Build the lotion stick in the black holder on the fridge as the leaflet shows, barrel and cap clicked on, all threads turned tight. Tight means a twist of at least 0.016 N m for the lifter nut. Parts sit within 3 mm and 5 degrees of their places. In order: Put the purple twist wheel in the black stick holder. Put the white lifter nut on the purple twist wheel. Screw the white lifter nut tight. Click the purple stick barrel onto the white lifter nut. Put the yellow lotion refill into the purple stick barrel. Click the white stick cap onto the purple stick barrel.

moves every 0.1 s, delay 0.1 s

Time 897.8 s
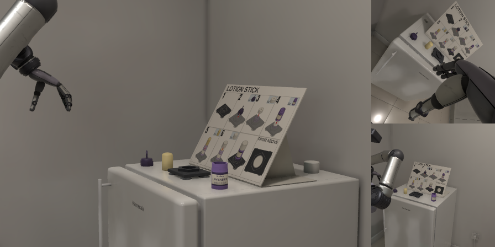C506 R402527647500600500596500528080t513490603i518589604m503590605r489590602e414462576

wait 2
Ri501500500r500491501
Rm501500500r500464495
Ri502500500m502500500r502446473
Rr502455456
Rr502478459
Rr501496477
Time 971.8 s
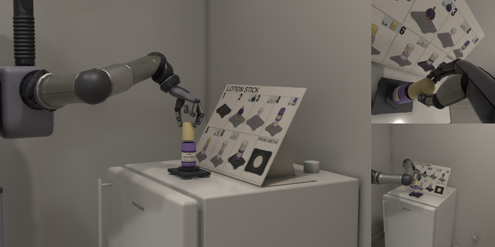C506 R502540660500600500599500490029t513516605i520558606m505558605r492535548e442510597

R500514501
R500516501
R500518501
R499518501
R499516501
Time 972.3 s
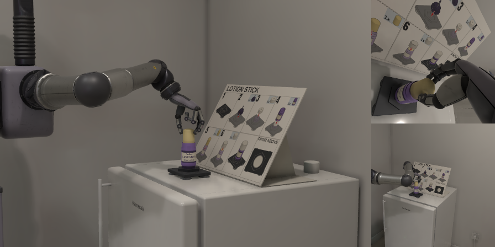C506 R502547660500600501599500490029t513516605i520558606m505558605r492535548e441512596

R499511501
R499508501
hold
hold
hold
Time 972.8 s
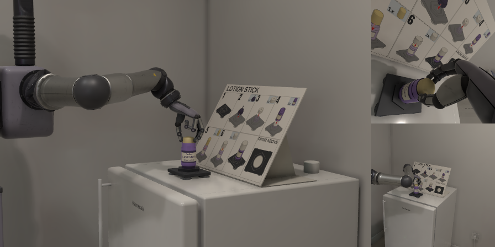C506 R502551661500600501599500490029t513516605i520558606m505558605r492535548e441513596

R500499500t500507499i500496499m500497499
R500498500t500502500i500499500m500499500
R500495500t500499500i500501500m500501500
R499491501t500498500i500503500m500502500
R499482501500498500500t500497500i500504500m500504500
R499471502499495500500t500496500i500505500m500504500
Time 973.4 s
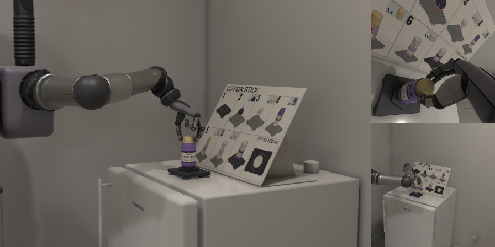C506 R502548660500600501600500490033t512514605i520561606m505560605r492535548e441513596

R500458501499490500500t500489500i500512500m500513500r500499503
R500450501499486500500t500485500i500517500m500518500r500499504
R499454501499487500500t500488500r500499505
R499463501499491500500r500499504
R499478501t500498499
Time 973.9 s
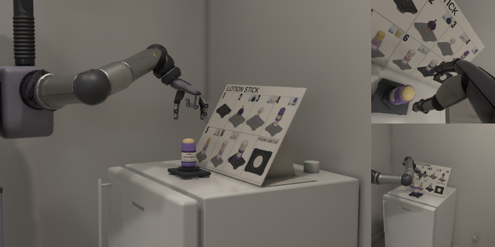C506 R502531660500600500600500506067t512499605i520579606m505579606r492534553e441509597

Rr500500502
Rr500500501
hold
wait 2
R499500503500499501500
R498503507499496503500
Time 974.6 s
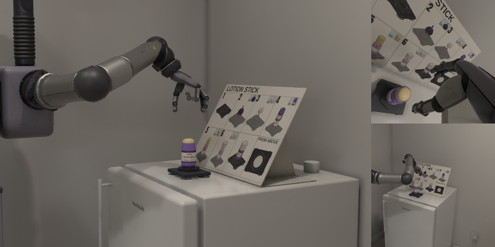C506 R502529661500600500600500507068t512499604i520579606m505579605r492534555e442508597

R496507513497492507500
R494511520496488511500
R492514525495485514500
R489516528495483517500
R488517529495482520500e512462524
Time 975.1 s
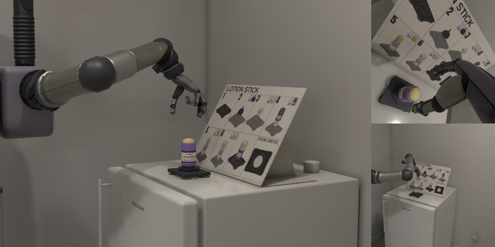C506 R499533668485599492596517524068t512499604i520579606m505579605r492534555e445500602

R488515528496482521500e510455529
R491511526497485520500e507449535
R495505523499489518500e504450539
R502498520501493514500e500450543
R511490518504497509500e495451547
